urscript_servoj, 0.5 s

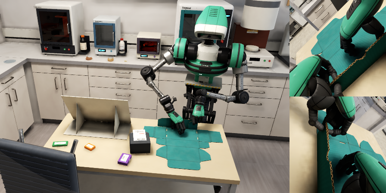R joints 41 46 -59 92 78 -51 -37, 460 -123 857, 1 0 -100, 38 93 0, 58, tips 15 13 124, 20 86 125, 4 86 125, -13 87 121, -28 89 109. L joints 21 16 -56 110 -7 -87 58, 400 -16 883, 1 -1 -100, -100 0 -1, 0, tips 17 -36 105, 19 -56 106, 6 -45 62, -10 -43 56, -22 -42 51. Torso joints 350. Base. Camera 1912 16 1818, -87 -22 -45, -26 96 3
servoj([0.7157, 0.7979, -1.0352, 1.6139, 1.3599, -0.8852, -0.6510]) # right
rq_move(101) # right
set_thumb([0.015, 0.013, 0.124]) # right
set_index([0.020, 0.086, 0.125]) # right
set_middle([0.004, 0.086, 0.125]) # right
set_ring([-0.013, 0.087, 0.121]) # right
set_little([-0.028, 0.089, 0.109]) # right
servoj([0.3739, 0.2722, -0.9780, 1.9184, -0.1138, -1.5145, 1.0055]) # left
rq_move(255) # left
set_thumb([0.017, -0.036, 0.105]) # left
set_index([0.019, -0.056, 0.106]) # left
set_middle([0.006, -0.045, 0.062]) # left
set_ring([-0.010, -0.043, 0.056]) # left
set_little([-0.022, -0.042, 0.051]) # left
set_torso([0.350])
set_base([0.000, 0.000, 0.0000])

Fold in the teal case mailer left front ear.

servoj([0.7080, 0.7816, -1.0533, 1.5759, 1.3449, -0.8844, -0.6644]) # right
rq_move(84) # right
set_thumb([0.015, 0.008, 0.125]) # right
set_index([0.021, 0.087, 0.126]) # right
servoj([0.3777, 0.2716, -0.9740, 1.9016, -0.1050, -1.5045, 1.0000]) # left
set_thumb([0.018, -0.035, 0.107]) # left
set_index([0.019, -0.057, 0.106]) # left
set_middle([0.006, -0.044, 0.069]) # left
set_ring([-0.010, -0.041, 0.061]) # left
set_little([-0.021, -0.040, 0.056]) # left
set_torso([0.349])
set_base([0.000, 0.000, -0.0001])
